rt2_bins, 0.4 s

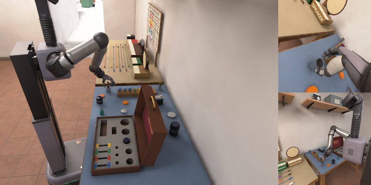R 381 49 61, 0 0 -100, 100 1 0, 40, tips 13 14 104, 20 66 105, 5 67 105, -8 34 55. Base. Camera 153 -1141 803, 32 77 -56, 93 -36 4

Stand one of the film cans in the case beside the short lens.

0 128 128 122 128 128 128 209 128 137 127 128 124 127 128 123 127 128 128 126 128 128 128
